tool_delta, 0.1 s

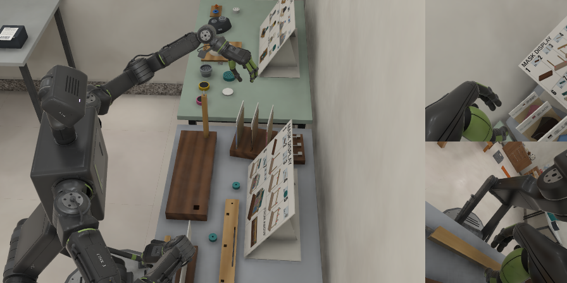R -227 1460 896, 7 96 27, -97 0 25, 37, tips 15 21 124, 24 73 125, 6 73 125, -10 40 66, -21 39 60. L 84 1198 1538, 31 94 -14, -86 34 38, 37, tips 15 -21 125, 24 -73 126, 7 -72 125, -10 -40 66, -22 -39 60. Base. Camera 1508, -3 71 71, 100 4 0

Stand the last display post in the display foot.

R500500504500500501501t500499500i500500500m500501500r500500500l500500500 L500500500t500500500i500500500m500499500r500500500l500500500
